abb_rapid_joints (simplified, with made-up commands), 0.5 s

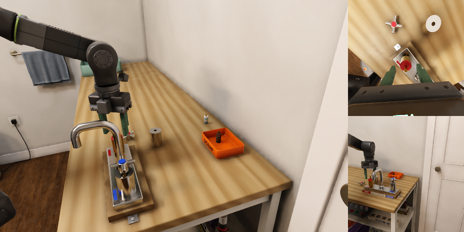R joints 37 33 80 0 67 126, 424 -357 934, 0 0 -100, 30 -96 0, 56. Torso joints 378. Camera 22 -834 1262, 76 49 -44, 52 -85 -5
MoveAbsJ [37.2,33.0,80.2,0.2,66.7,125.5], v10, fine, tool0;
g_MoveTo 56.4;
Set_torso [378.1];

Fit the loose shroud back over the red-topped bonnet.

MoveAbsJ [36.2,34.8,71.7,0.3,73.3,128.0], v100, fine, tool0;
